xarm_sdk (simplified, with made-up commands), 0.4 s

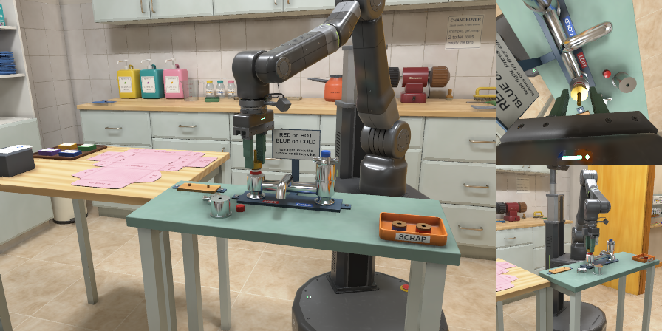R 306 -449 921, 0 1 -100, 75 -66 -1, 40. Camera 1239 -562 1175, -96 10 -27, 11 99 -3
arm.set_servo_cartesian([306.3, -448.6, 920.8, -179.6, -0.2, 49.0])
arm.set_gripper_position(308)

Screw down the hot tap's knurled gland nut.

arm.set_servo_cartesian([306.7, -448.1, 921.2, -179.6, -0.2, 50.0])
arm.set_gripper_position(146)
